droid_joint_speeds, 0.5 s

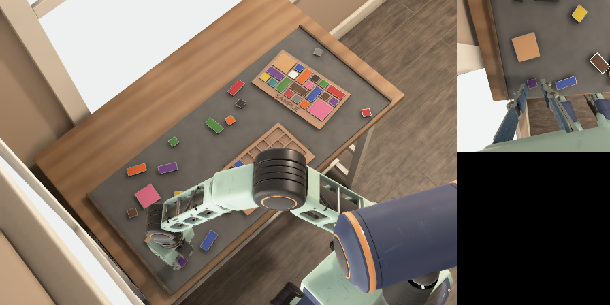R joints -43 32 2 108 -2 40 35, 366 328 56, 0 -1 -100, 19 -98 1, 32. Torso joints 324. Base. Camera -90 438 1547, 36 -24 -90, -66 -75 -7

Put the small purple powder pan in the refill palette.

[-0.01, 0.03, 0.00, -0.02, 0.00, -0.01, 0.01, 0.76, 0.000, 0.000, 0.000, 0.000]
